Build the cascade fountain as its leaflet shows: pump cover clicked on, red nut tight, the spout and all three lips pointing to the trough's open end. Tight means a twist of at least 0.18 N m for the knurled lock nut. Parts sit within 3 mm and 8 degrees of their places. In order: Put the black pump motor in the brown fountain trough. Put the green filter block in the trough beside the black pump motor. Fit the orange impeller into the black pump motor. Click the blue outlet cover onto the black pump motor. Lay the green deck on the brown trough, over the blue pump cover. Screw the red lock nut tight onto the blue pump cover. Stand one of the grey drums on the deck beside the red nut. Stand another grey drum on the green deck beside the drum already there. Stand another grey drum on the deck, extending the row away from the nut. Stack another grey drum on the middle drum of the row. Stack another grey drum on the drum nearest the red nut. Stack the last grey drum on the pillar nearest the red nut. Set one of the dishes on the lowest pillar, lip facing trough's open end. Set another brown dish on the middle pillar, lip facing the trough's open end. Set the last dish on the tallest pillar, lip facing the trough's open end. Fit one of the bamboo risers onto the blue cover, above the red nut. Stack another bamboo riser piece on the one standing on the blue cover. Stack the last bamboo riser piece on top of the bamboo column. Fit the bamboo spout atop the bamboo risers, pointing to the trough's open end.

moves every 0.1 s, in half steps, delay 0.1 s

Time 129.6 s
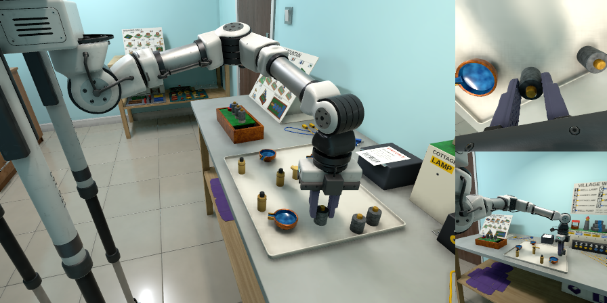C529 R548600363501600500600499493026e504521440

R467462619501494502500
R465472624501492502500
R463478625500492500500
R465478624500492500500
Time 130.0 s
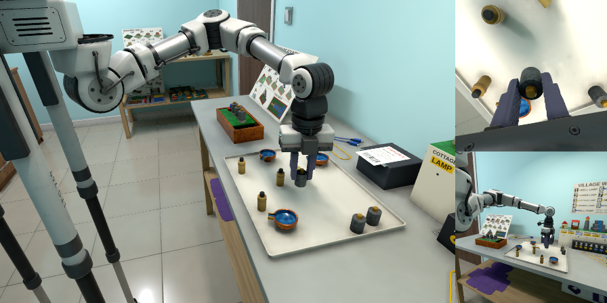C529 R542594385500600500600500498026e493516456

R465480624501490502500
R465480624501490502500
R463480625501490502500
R464480627500490500500
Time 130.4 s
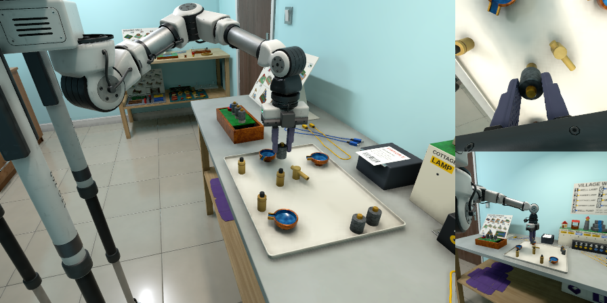C529 R534589415500600500600500506026e469511476

R465480624500490500500
R465480624500490500500
R465480624501488502500e409500532
R465478624501488502500
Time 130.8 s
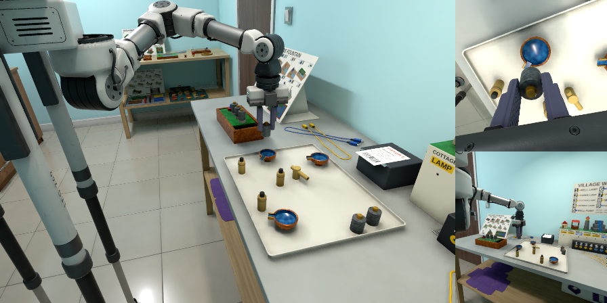C529 R528584442501600500599500514026e448509485

R465480624500490500500
R465480624500492500500
R465480624500492500500
R465480624501490502500
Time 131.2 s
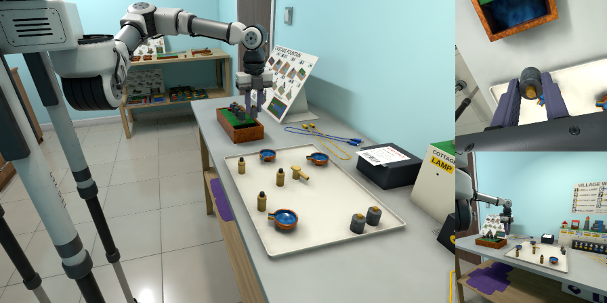C529 R521580465500600499598500519026e435509487

R465480624501492502500
R464482622502492499500
R469492613502494499500
R472504598500496500500
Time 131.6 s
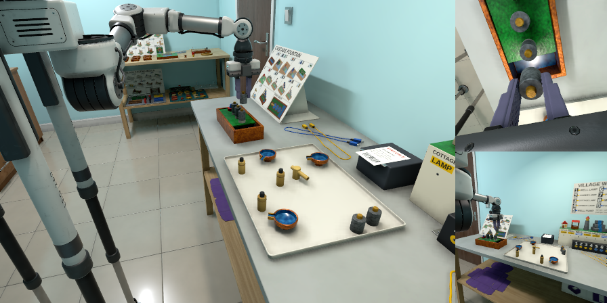C529 R514576495500600500597500526026e423511489

R480520568
R488528539503498501500
R497520517
hold
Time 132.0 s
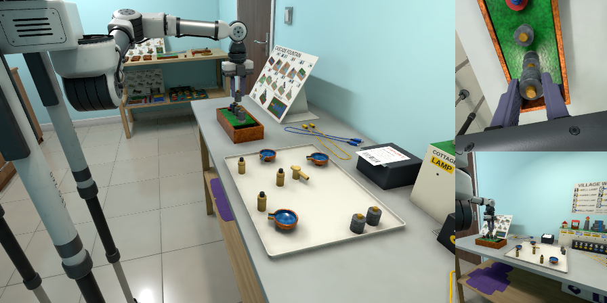C529 R511581505500600500596500527026e422514490

hold
hold
R500502500
R500506500
R500508500
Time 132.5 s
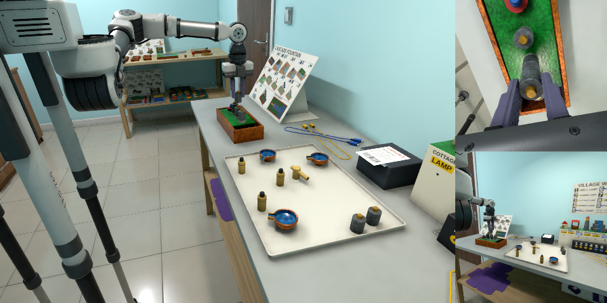C529 R511581505500600500596500527026e422514490

R500510500
R500512500
R500512500e497514504
R500512500
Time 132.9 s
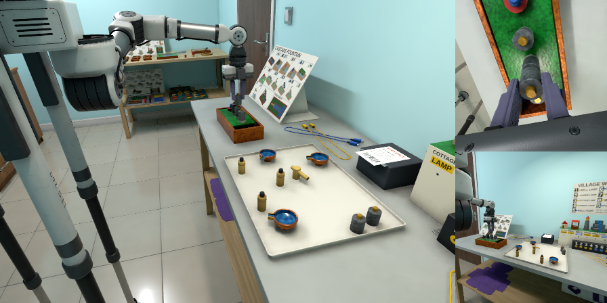C529 R511584505500600500596500527026e422516490

R500512500
R500512500
R500512500
R500508500
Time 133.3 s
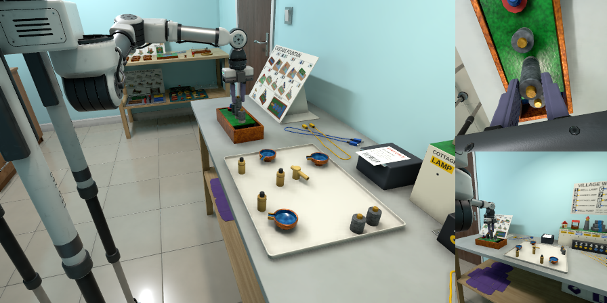C529 R511586505500600500596500527026e422517491

hold
hold
R500504500498500501510
R500504500498500501509
hold
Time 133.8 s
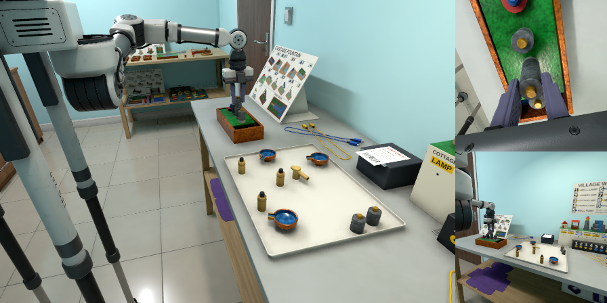C529 R511586505500600500596500527026e422517491

hold
hold
hold
R500480500
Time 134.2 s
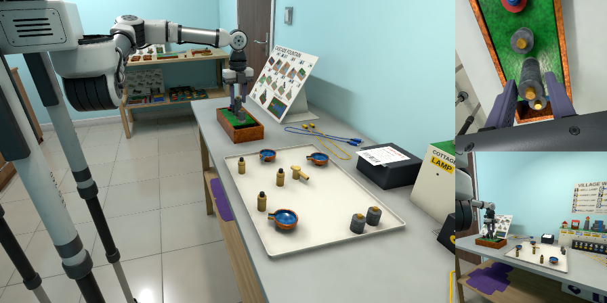C529 R511587505500600500596500527035e422518491

R499446498
R506418486500500500504
R520404463
R536422433e524484495
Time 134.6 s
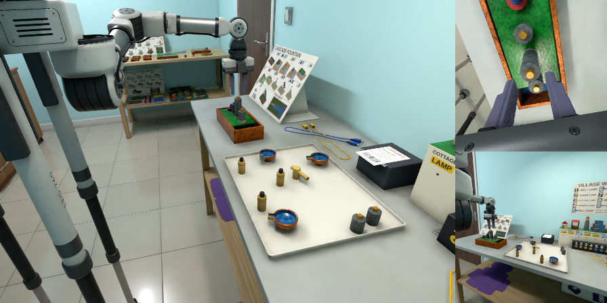C529 R513572502500600500596500527039e423510489

R550458406500500500500e536500500
R556496392e551502499
R558516387e560498495
R558526387
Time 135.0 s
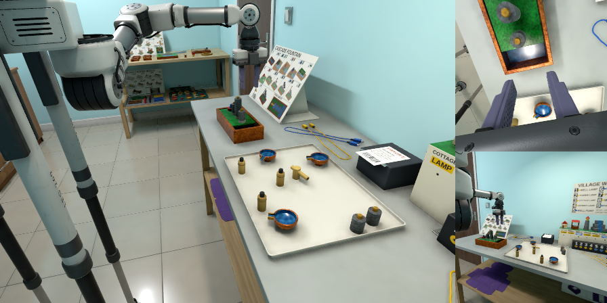C529 R524568480500600500596500527039e433510488

R559528389
R559528389
R560528386
R558528387
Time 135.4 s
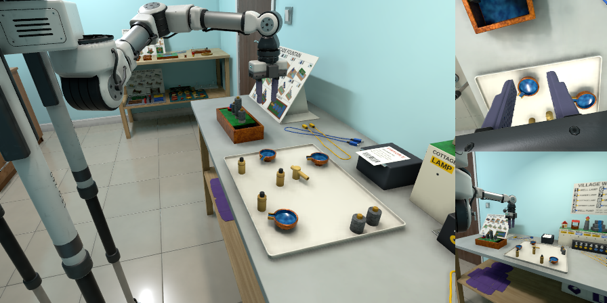C529 R536574456500600500596500527039e450510484

R558526387
R559526389e590514465
R559526389e592516457
R559528389e591514449
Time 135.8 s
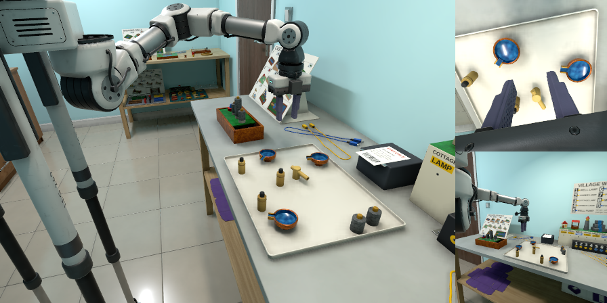C529 R548580431500600500596501527039e469512476

R559528389e590518443
R559526389e587522437
R559528389
R558528387501500497500
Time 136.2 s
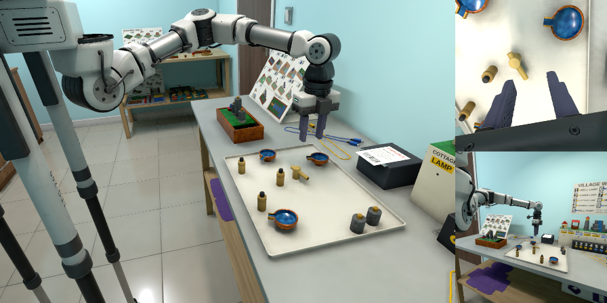C529 R560586407499600500596501527039e488516462

R558528387
R559526389e570516403
R559526389
R556526392
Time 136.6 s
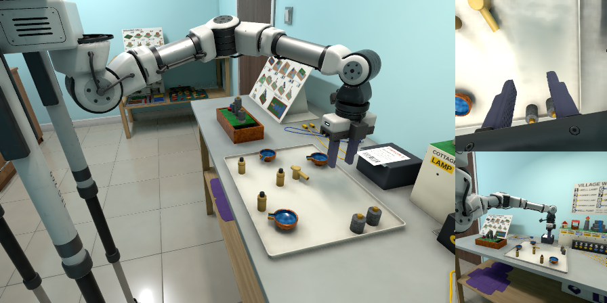C529 R570591386500600500596500527039e500520447

R552528401
R543530419
R534530441
R521522465
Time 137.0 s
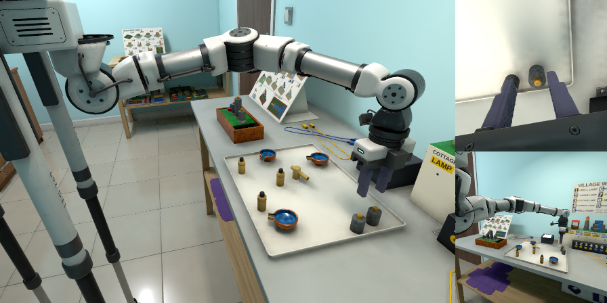C529 R580598365500600500596500527039e511527423

R509510487
hold
hold
hold
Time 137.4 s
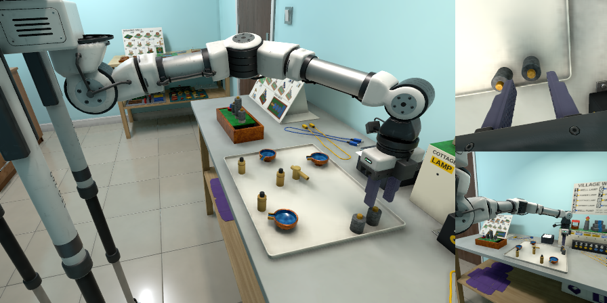C529 R581599363500600500596500527039e512529420

hold
R501516502
R501532502
R501542502
R500540500
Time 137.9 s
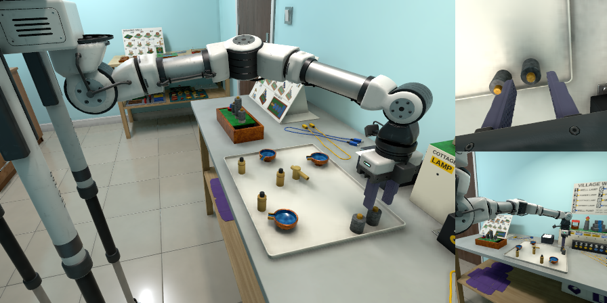C529 R582603363500600500596500527039e512531420

R500532500
R500520500
R500510500
hold
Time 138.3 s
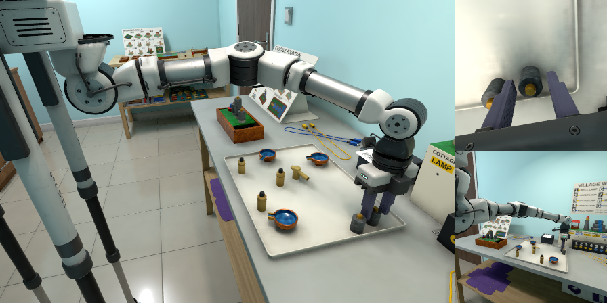C529 R582609363500600500596500527039e512534420

R500502500
R500500500500500500475
R500500500
hold
hold
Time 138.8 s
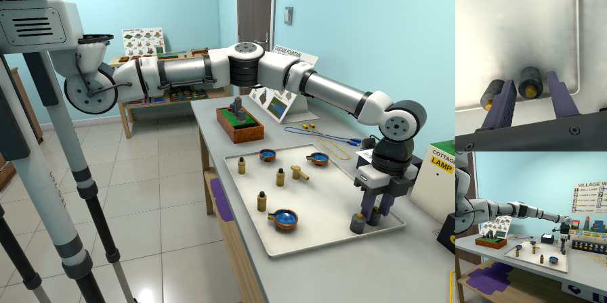C529 R582610363500600500596500527039e512534420

hold
hold
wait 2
R500464500
R498426501
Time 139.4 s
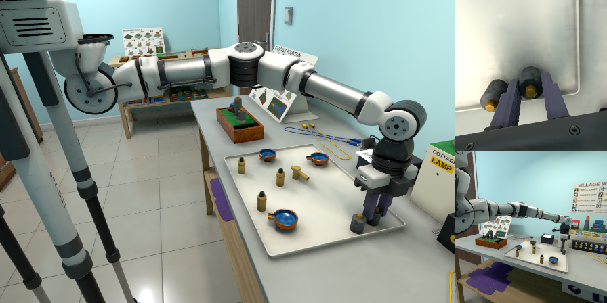C529 R582609363500600500596500527026e512533420

R497396508
R490388520
R473410553
R455440589
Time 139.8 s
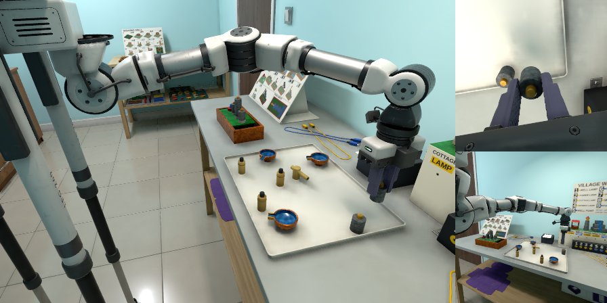C529 R581590365501600500596499527026e510524423

R445466610
R441478616
R441482616
R441482616
